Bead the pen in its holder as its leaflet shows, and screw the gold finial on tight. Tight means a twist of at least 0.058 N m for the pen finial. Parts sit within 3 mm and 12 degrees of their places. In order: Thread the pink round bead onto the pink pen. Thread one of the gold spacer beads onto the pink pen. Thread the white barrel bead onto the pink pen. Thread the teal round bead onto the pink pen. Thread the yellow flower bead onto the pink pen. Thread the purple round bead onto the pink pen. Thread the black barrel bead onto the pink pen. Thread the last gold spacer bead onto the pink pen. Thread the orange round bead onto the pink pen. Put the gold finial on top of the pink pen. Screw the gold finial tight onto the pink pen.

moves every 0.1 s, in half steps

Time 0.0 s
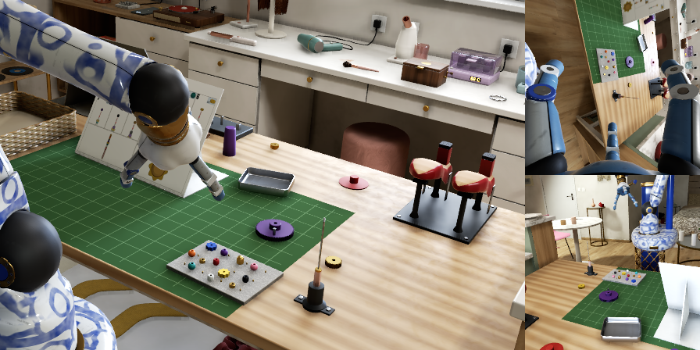C525 R474612495500567574590468529142t500418647i571541647m429541647e396553463

hold
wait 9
R501500504t500506500i495497500m505497500
R503500507t500512500i490494500m510494500
Rt500511500i490494500m510494500
Rt500509499i491495499m509495499
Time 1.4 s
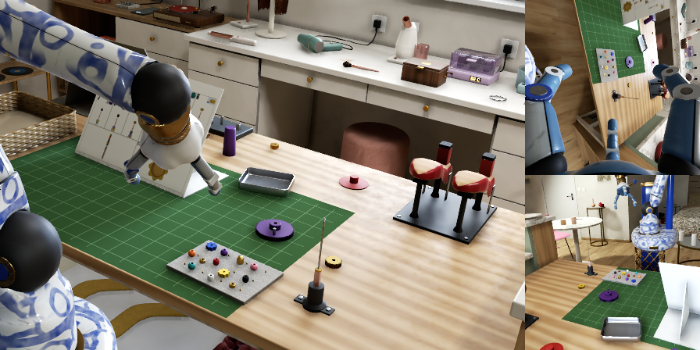C525 R474612495500568574590468529123t500430647i560535647m440535647e396553462

Rt500506500i491495500m509495500
Rt500505500i490495500m510495500
Rt500506500i490494500m510494500
Rt500507500i490494500m510494500
R504504501498498500500t500508500i490494500m510494500
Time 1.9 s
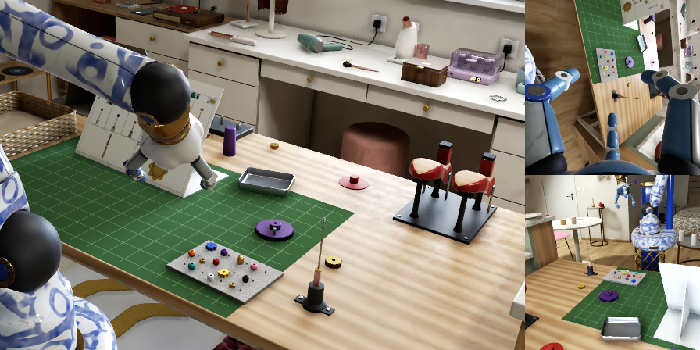C525 R474612495500568574590468529093t500441647i545526647m455526647e396553463

R512512502492494497500t500508500i490494498m510494498
R522524501485490492500t500508500i490494494m510494494e519492479
R534538503476482484500t500508500i490494490m510494490e532488466
R547548507469474477500t500508500i489494488m511494488e546484467
R562554516464468470500t500511495i490494492m510494492e559484471
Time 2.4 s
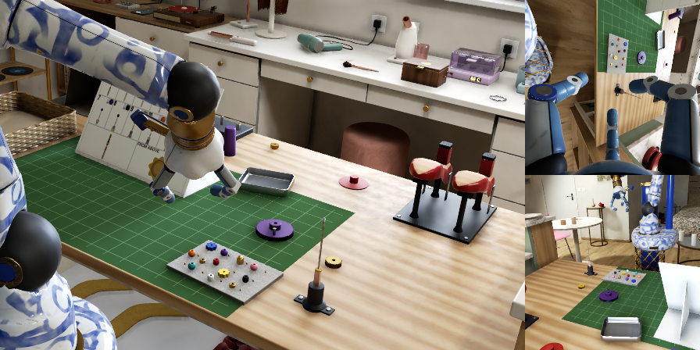C525 R483622496499581559579465550058t500454647i528516635m472516635e404550457

R574556532464462460500t500512490i491495496m509495496e570486477
R581554551463454452500t500511488i492495499m508495499e576488490
R583550576466446446500t500512491i495497499m505497499e580492504
R579542603471440441500t500509496i496498500m504498500e580498520
R567532630477436438500t500507498
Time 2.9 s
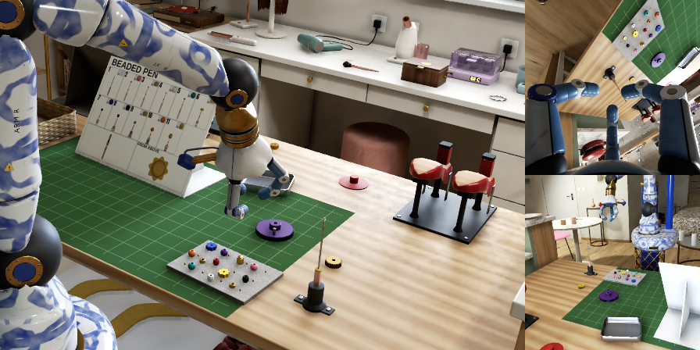C525 R505636515517592535525461589031t500472633i519511633m481511633e426548456

R547522651483436437500t500505499
R524516662491438442500t500505500
R500508658498440449500t500502500e534510556
R482504645503446456500t500503499i496498498m504498498e518510553
R471502619506456464500t500502500i500499500m500499500e509510544
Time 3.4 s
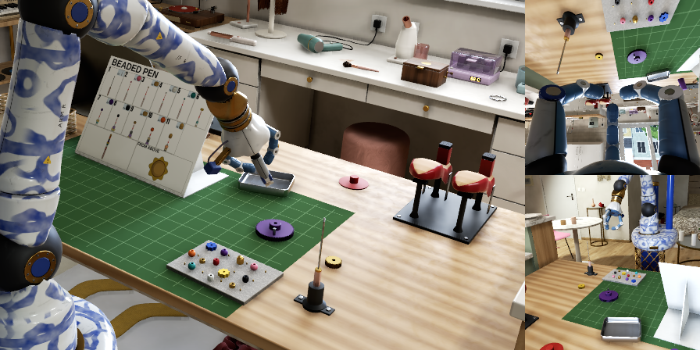C525 R508640555536582545459470586023t500478632i516510632m484510632e439550471

R473500585506470475500t500502500i498499499m502499499
R480498548504482486500i502501500m499501500
R491498517
hold
R500500500
hold
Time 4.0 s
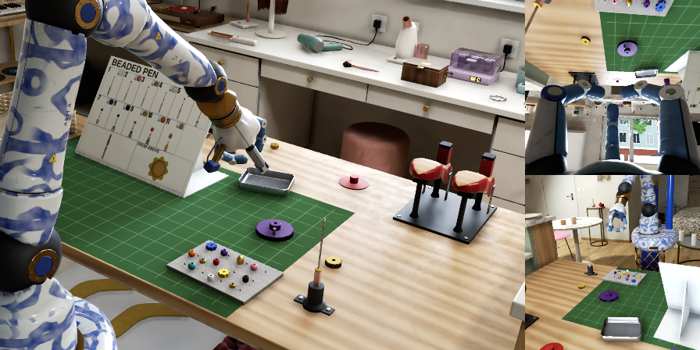C525 R505639564537578551447473581024t500480632i518510632m483510632e440551475

R502502502498500502500
R503514507489500508500
R504530511477500517500
R508554513473500520500
R510574516473500520500
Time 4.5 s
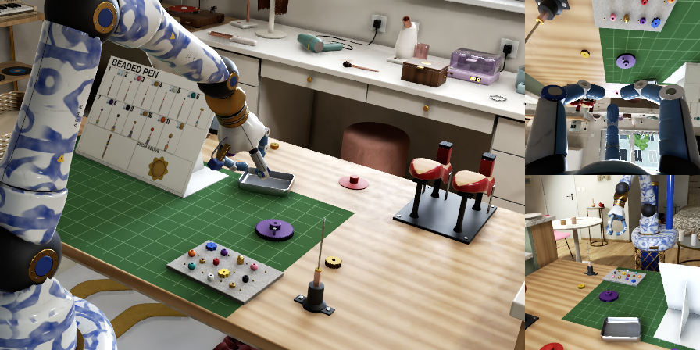C525 R506646565529587539450479584025t500480632i518510632m483510632e445555483

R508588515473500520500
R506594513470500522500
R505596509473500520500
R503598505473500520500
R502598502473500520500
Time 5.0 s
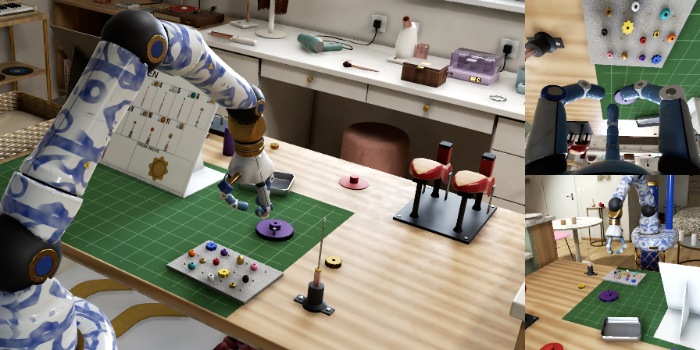C525 R507672568511598514453492588025t500480632i518510632m483510632e459570502

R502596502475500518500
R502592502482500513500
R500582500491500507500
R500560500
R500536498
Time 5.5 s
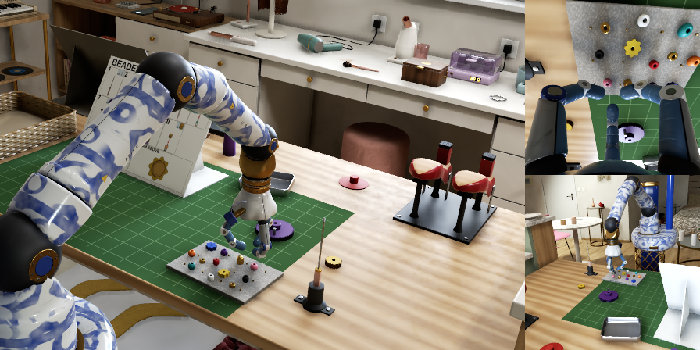C525 R507694568500600500453500588025t500480632i518510632m483510632e468587513

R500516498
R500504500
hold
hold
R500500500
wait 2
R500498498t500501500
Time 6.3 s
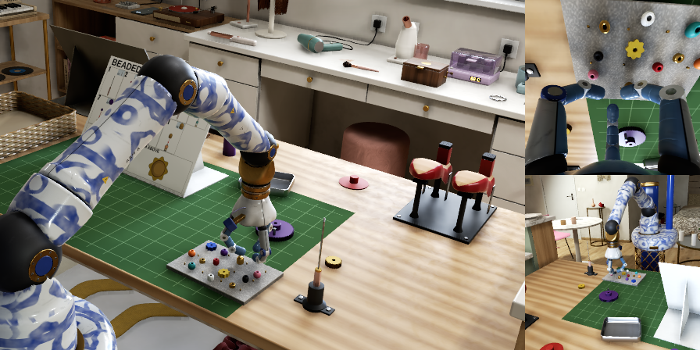C525 R507697568500600500453500588025t500480632i518510632m483510632e468588513

R503500492500496500500i499499500m501499500
R507500483500492500500t500503498i496498498m504497498
R513502472500490500500t500501500i499500500m500499500
R516502464500490500500t500503499i497498498m503498498
R513502468500492500500t500499501i501500501m499501501
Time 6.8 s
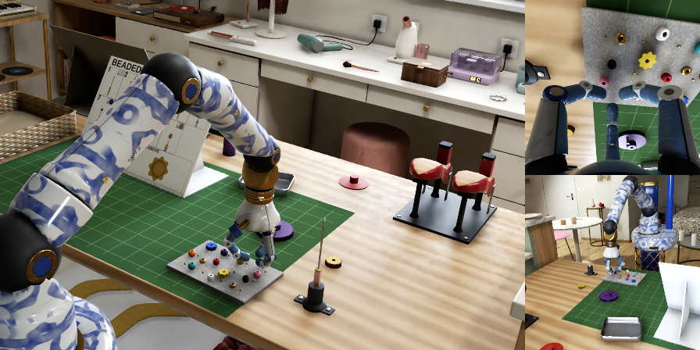C525 R510697562500600500447500585019t500482632i516509631m485508631e470586510

R510500477500492500500t500499501
R504500488i501501502
hold
hold
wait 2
R500512502
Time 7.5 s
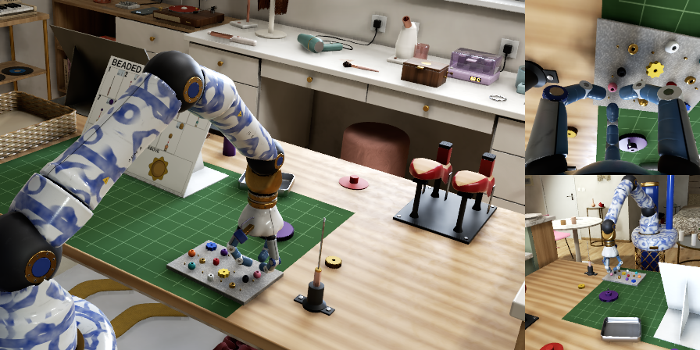C525 R511697559500600500444500583021t500481633i516510633m484509632e471584509

R498524502
R498530502
R500530500t500503500i497498500m502499501
R500522500t500505500i495497500m504498501
R500512500t500505500m504497500
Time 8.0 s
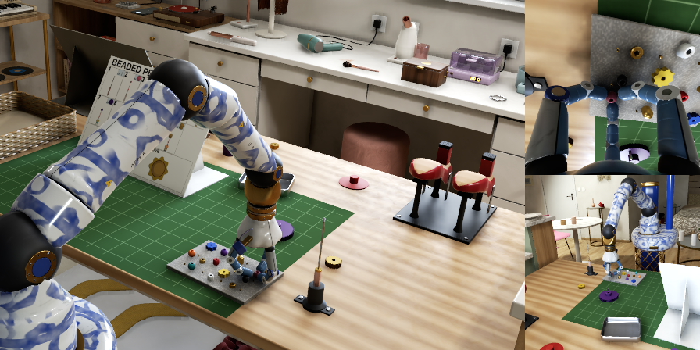C525 R510704559500600500444500583017t500484633i514508633m486509633e472589511

Rt500504500i495497500m505497500
R500502500t500500499i499499499m501499499
Rt500502498i496498497m504498497
Rt500504497i494496495m507496495
Rt500505497i493496495m507496495
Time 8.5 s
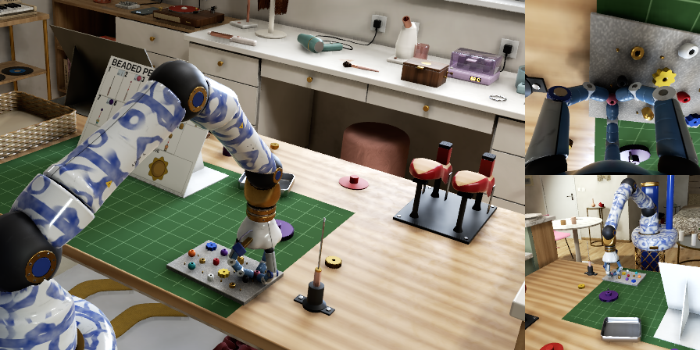C525 R510705559500600500444500583012t500485632i512507632m488507633e473589511

hold
hold
R500494500
R500484500
R500466498500502500500
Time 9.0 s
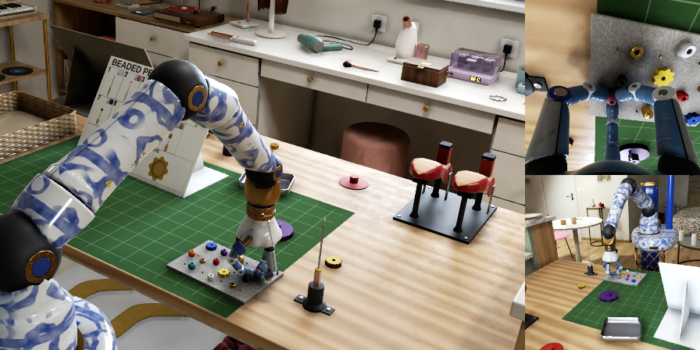C525 R510703559500600500444500583011t500486632i512506632m488507632e472588510

R502448498500508500500
R507426495500520500500
R511408494500532502500
R516402490500538502500
R518400489498538500500
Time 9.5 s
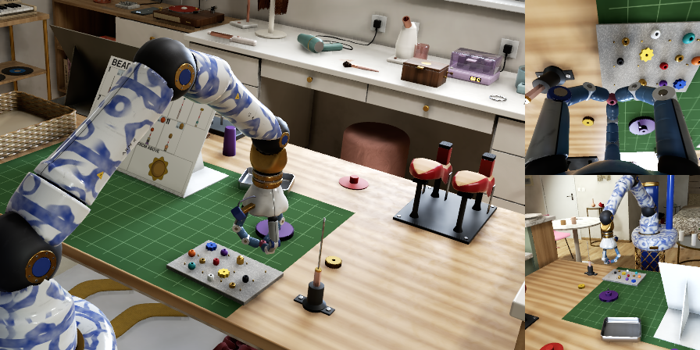C525 R513683558500600501464499593011t500486632i512506632m488507632e467578505

R518400489498538500500
R520400487500538502500
R529404484500538502500
R538408478500538502500
R552422468500538500500
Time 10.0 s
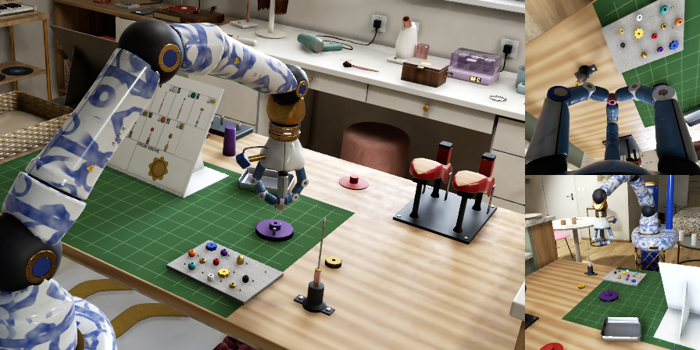C525 R520656553500600500499500600011t500486632i512506632m488507632e464571499

R565442457500538500500
R574470453498538500500
R574492453498534500500
R558502464500522500500
R538504476500510500500
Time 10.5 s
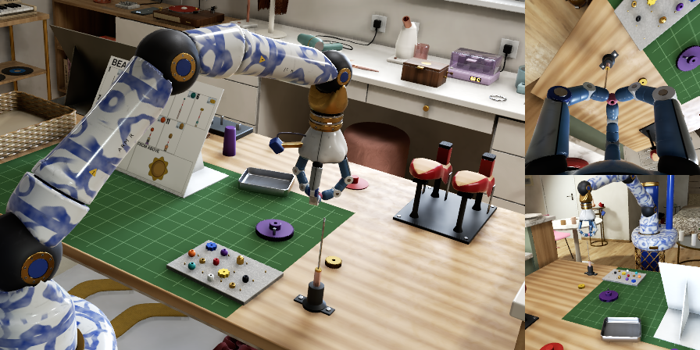C525 R537649542500600500529500596011t500486632i512506632m488507632e471574496

R518502487500504500500
R505502497
R500500500
hold
Rt500505497i494497497m505496497
hold
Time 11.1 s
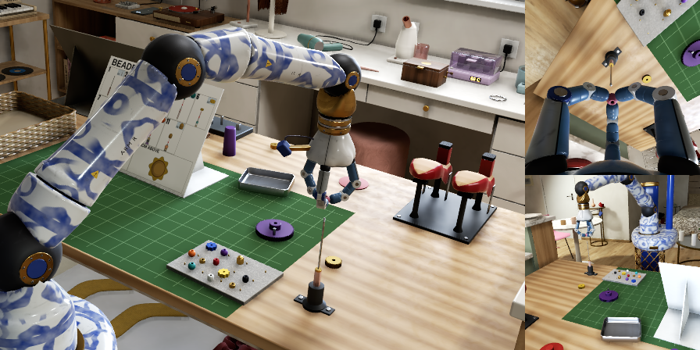C525 R539649540500600500531500595011t500486632i512506632m488507632e473575496

hold
R502514498
R503528496
R502528498
R500522498
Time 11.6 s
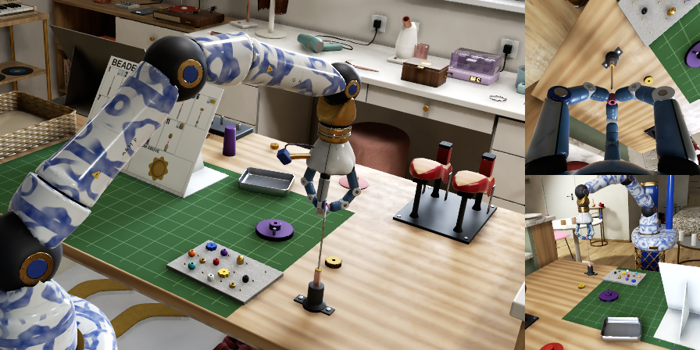C525 R540654540500600500531500595011t500486632i511507632m488506632e473576496

R500516500
R500514500
R500514500
R500516500
R500520500
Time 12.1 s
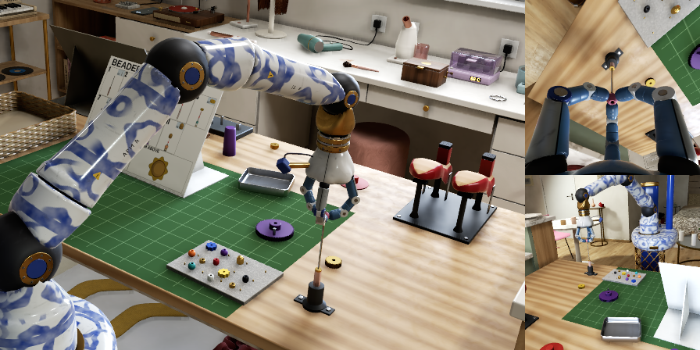C525 R540658540500600500531500595011t500486632i511507632m488506632e474577497

R498528500
R500540500
R500548500
R500552500
R500550500
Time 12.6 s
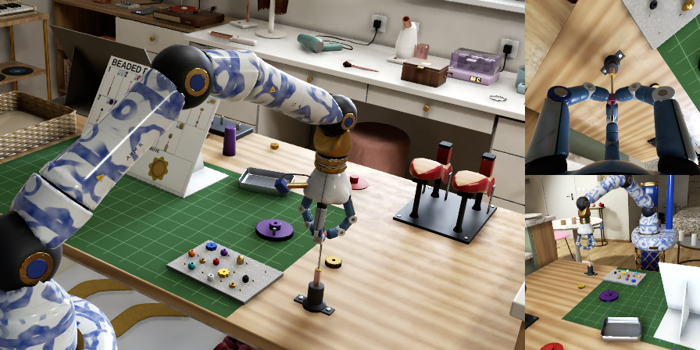C525 R540669540500600500531500595011t500486632i511507632m488506632e476580499

R500544500t500505496i495496496m506497496
R500534500
R500518500
hold
hold
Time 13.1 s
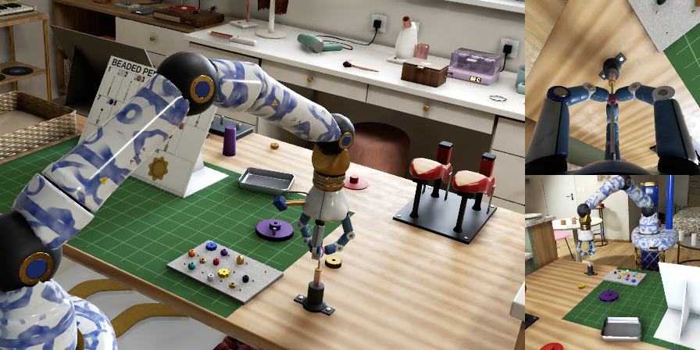C525 R540677540500600500531500595011t500486631i512506632m488507632e477582500

hold
R500500500t500502499i497498498m503498498
Rt500500501i499500500m501500500
R498502500t500499500i501500500m499500500
Rt500499499i501501500m499501500
R500500500t500498499i502501499m498501499
R500496500t500498499i502501499m498501499
